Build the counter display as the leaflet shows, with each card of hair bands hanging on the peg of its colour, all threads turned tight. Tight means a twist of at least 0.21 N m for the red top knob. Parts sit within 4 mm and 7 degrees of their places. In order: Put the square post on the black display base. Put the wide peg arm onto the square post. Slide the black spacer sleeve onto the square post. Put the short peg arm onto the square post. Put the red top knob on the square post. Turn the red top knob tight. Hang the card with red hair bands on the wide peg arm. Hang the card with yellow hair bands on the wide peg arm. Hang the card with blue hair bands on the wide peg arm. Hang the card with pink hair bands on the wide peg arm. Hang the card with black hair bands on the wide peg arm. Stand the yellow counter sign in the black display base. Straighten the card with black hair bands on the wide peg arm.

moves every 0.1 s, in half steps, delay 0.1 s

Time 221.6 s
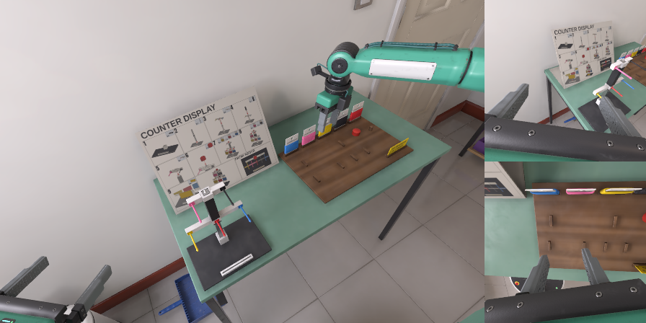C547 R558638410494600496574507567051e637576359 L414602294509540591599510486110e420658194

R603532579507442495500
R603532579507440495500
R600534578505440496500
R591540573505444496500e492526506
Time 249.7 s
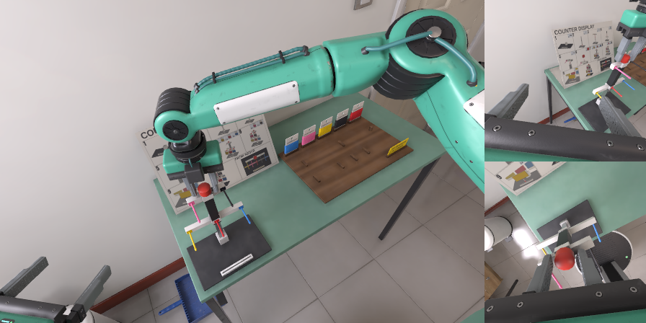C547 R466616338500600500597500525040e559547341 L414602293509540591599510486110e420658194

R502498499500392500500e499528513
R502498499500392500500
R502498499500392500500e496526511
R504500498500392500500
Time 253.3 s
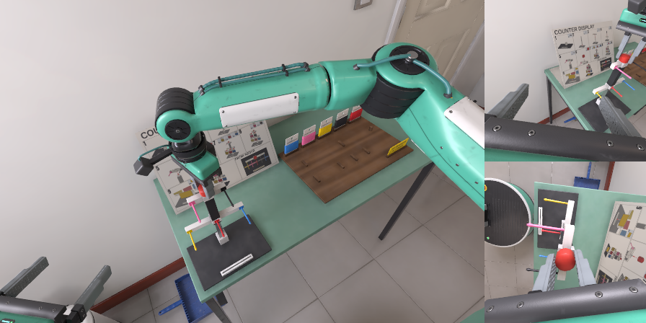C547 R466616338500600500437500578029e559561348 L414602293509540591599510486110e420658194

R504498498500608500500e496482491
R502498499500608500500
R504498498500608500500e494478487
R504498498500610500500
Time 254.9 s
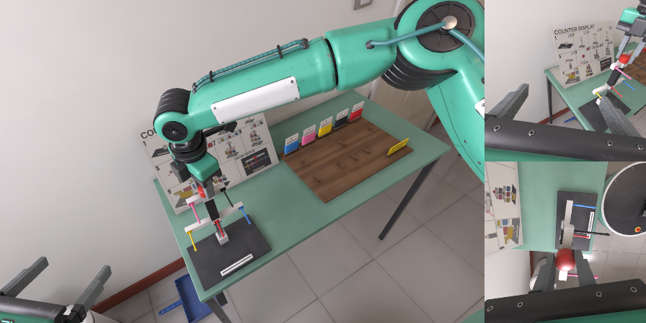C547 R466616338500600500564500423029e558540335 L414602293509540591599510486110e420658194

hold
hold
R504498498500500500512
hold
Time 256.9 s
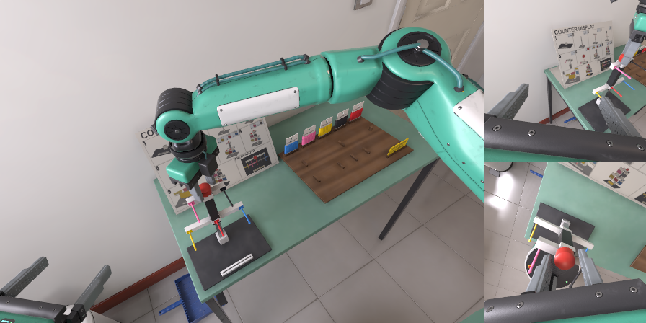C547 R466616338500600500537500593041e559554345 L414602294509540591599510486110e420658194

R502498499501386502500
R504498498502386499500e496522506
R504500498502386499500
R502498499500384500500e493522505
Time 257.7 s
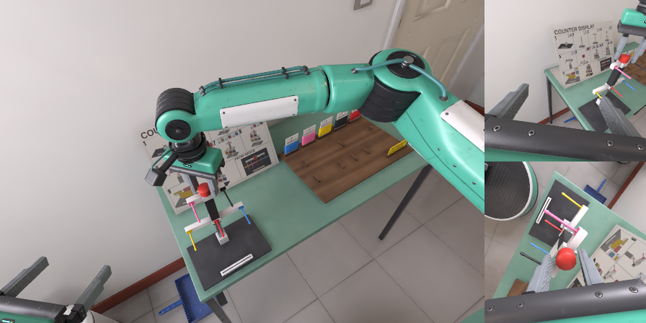C547 R466616338501600500403501524041e559564349 L414602294509540591599510486110e420658194

R502500499501384502500
R504498500503384501500
R504498498502390499500e494516501
R502498499500410500500
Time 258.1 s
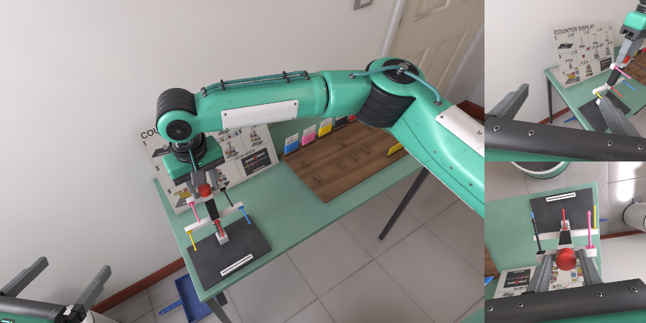C547 R466616338500600500418500443041e559568350 L414602294509540591599510486110e420658194

R502498499500434500460
R504498498500466500500
R504498498500490500500
R504498498500498500500
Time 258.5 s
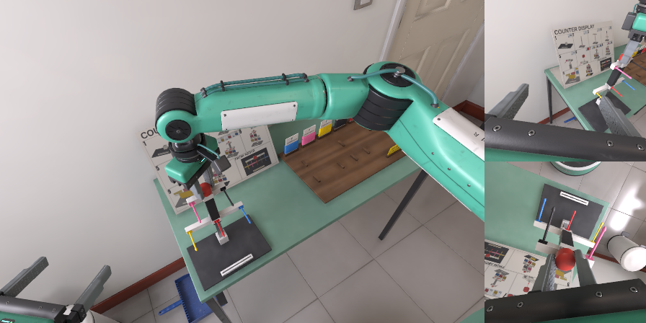C547 R466616338500600500447500415029e558570350 L414602294509540591599510486110e420658194

R504498498500504500500
R504498498500524500500e497494497
R502498499500550500500
R504498498500582500500
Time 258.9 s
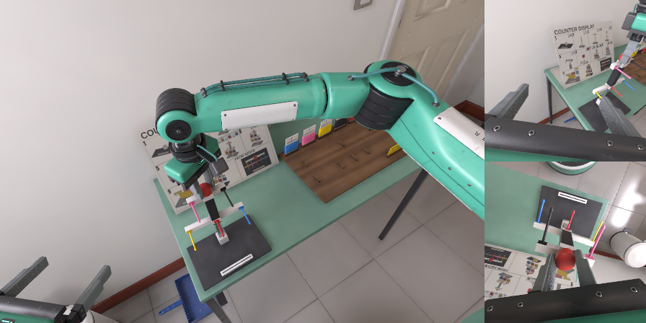C547 R466616338500600500437500422029e559569350 L414602294509540591599510486110e420658194

R504498498500604500500e498486495
R504498498500614500500
R502498499500616500500e499484494
R502498499500616500500
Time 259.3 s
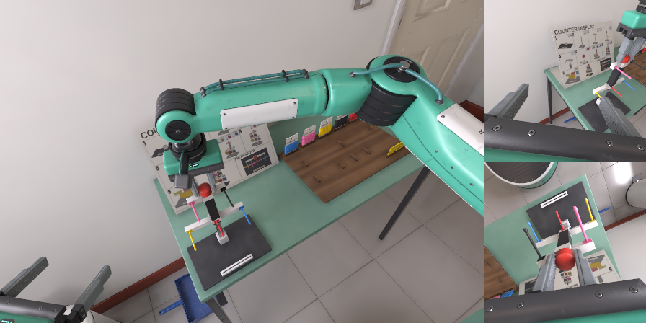C547 R466616338500600500401500487029e559567349 L414602293509540591599510486110e420658194

R504498498500616500500e499482494
R504498498500618500500
R504498500500616500500e499482492
R504498500500616500500
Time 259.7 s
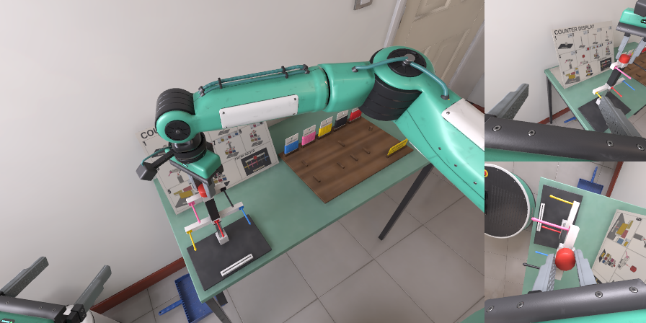C547 R466616338500600500427500568029e559563348 L414602293509540591599510486110e420658194

R504498498500618500500e498480490
R504498498500618500500
R502498499500616500500e494476487
R502498499500616500500
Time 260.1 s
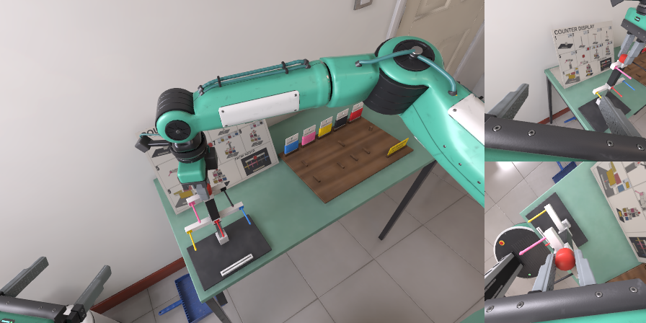C547 R466616338500600500494500600029e560558347 L414602293509540591599510486110e420658194

R504498498500616500500e494476487
R504498498500616500500
R504498498500614500500e495476485
R504498498500592500500
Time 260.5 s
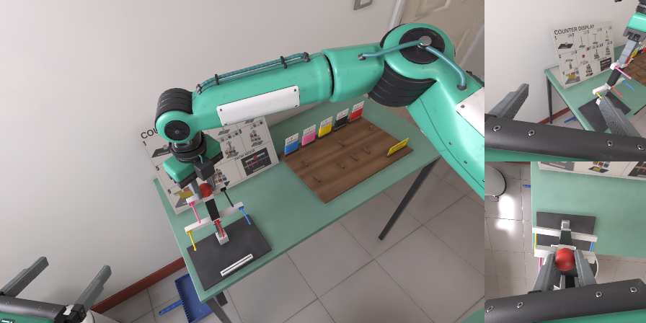C547 R466616338500600500579500561029e560553344 L414602294509540591599510486110e420658194

R504498498500570500500
R504498498500560500500e493486488
R504498498500558500500
R504498498500558500500
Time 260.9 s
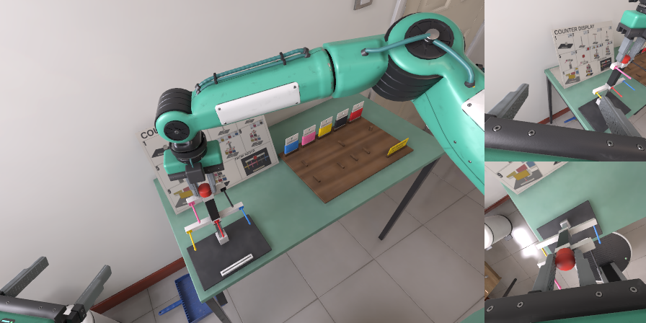C547 R466616338500600500599500512029e559549342 L414602294509540591599510486110e420658194

R504498498500560500500
R504498498500560500500e492486486
R504498498500556500500
R502498499500536500500
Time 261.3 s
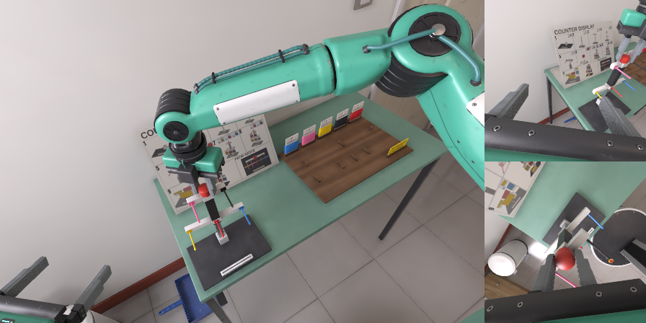C547 R466616338500600500595500470030e559545340 L414602294509540591599510486110e420658194

R503498501500514500500
hold
hold
R504498498500524500500
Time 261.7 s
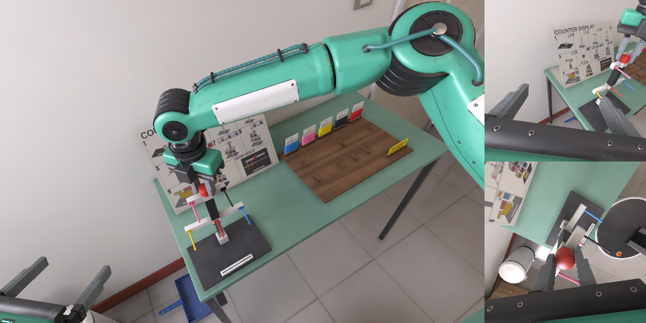C547 R466616338500600500592500460029e559544339 L414602294509540591599510486110e420658194

R504498498500544500500e493488488
R504498498500534500500
hold
hold
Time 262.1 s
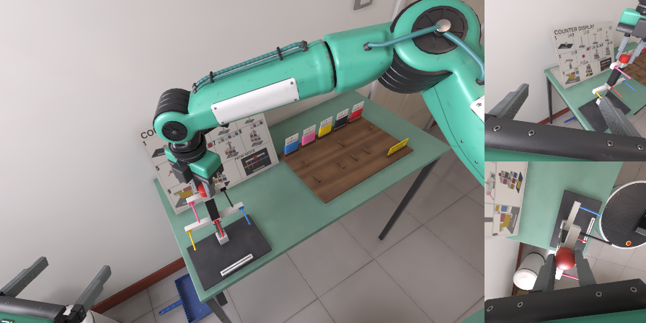C547 R466616338500600500582500443029e558542337 L414602293509540591599510486110e420658194

R504498500500496500500
R504498498500490500500
R504498498500486500500
R504498498500484500500
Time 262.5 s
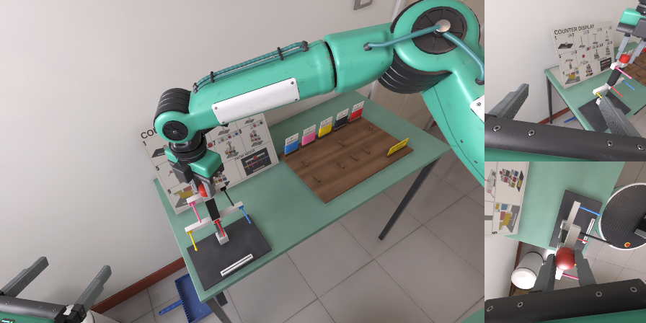C547 R466616338500600500584500446029e558543338 L414602294509540591599510486110e420658194

hold
hold
R504498498500498500517
hold
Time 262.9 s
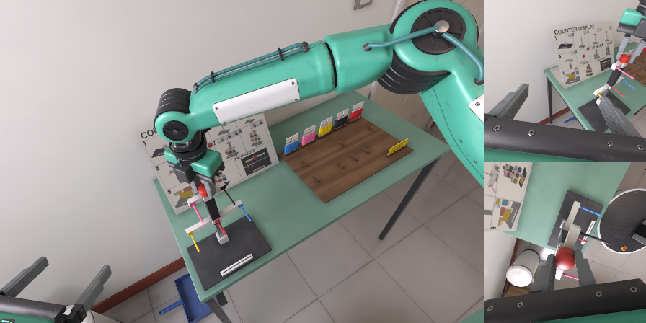C547 R466616338500600500587500451029e559543338 L414602294509540591599510486110e420658194

hold
hold
R504496498
R504484498
R504468500
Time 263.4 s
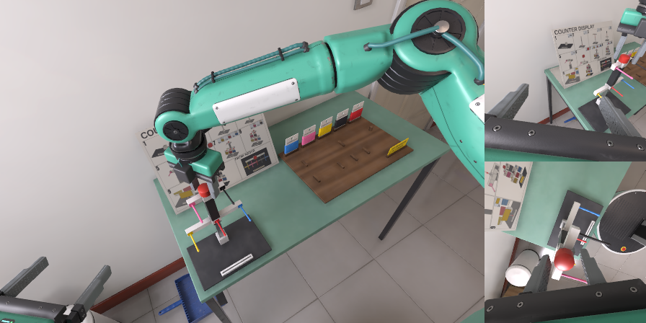C547 R466616338500600500588500452046e559543338 L414602294509540591599510486110e420658194

R511450506
R521444513503498501528e519476494
R542464532506492504500e541476508
R567492547508488503500e564486526
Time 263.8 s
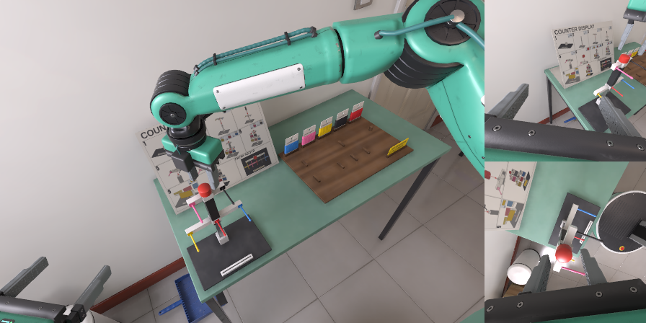C547 R468607339500600500588501452057e562540337 L414602294509540591599510486110e420658194

R587512564509484505500e585496539
R599522574511480506500e598500540
R605528578513480505500e604504537
R605526578515480504500e602510533
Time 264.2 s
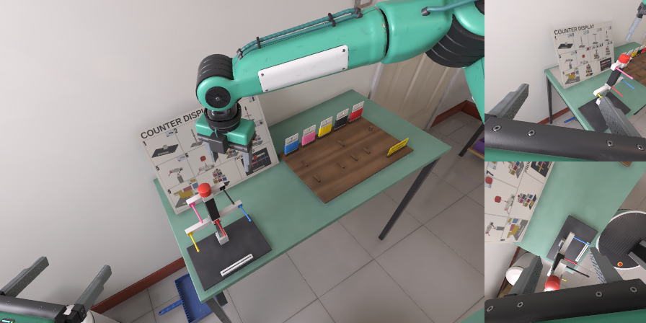C547 R485609352495600507593507463074e580537344 L414602294509540591599510486110e420658194

R605526578515480504500e604514528
R605526578514480502500e604518522
R605526578514480502500e601522516
R605526578516480502500e602526512
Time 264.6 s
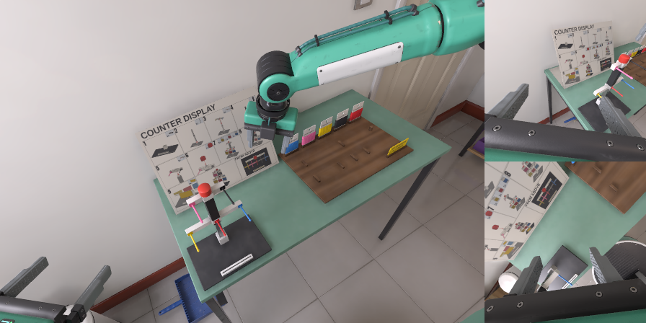C547 R507615370490598517597513479074e603540350 L414602293509540591599510486110e420658194

R605526578516480502500e602530507
R605526578516480502500e599534502
R607526578515480500500e597536496
R605526578515480500500e592540494
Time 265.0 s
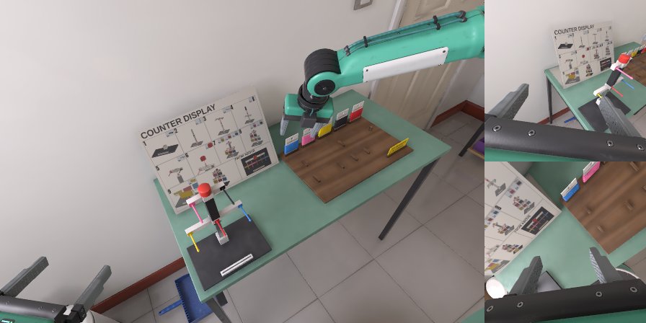C547 R529621387485595526599516496074e626546352 L414602293509540591599510486110e420658194

R605526578516482502500e596560495
R605526578518482501500e593568492
R605526578517482499500e583558485
R605524578519482498500e572546479
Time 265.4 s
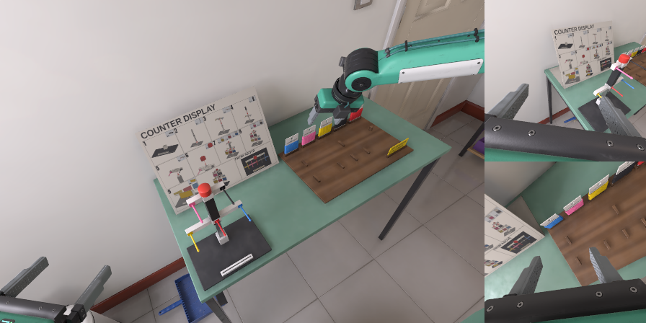C547 R552627404480592534598516512074e647558350 L414602294509540591599510486110e420658194

R602524577519482498500e571558477
R604526576519482498500e565564478
R605526578518482496500
R605524578518484496500
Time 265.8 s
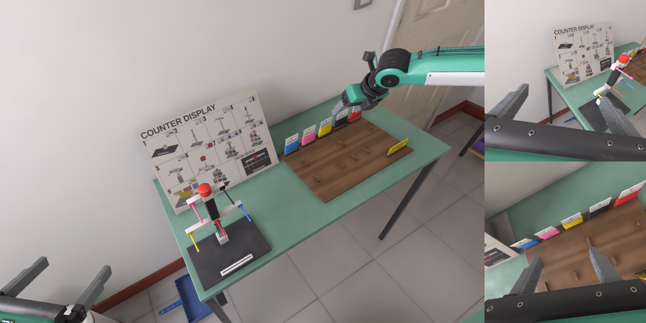C547 R574633421476587543595513528074e663570345 L414602294509540591599510486110e420658194

R602524577518484496500
R599526576518484496500e526530484
R587534577518486496500e509524496
R571542576516488497500e493524510
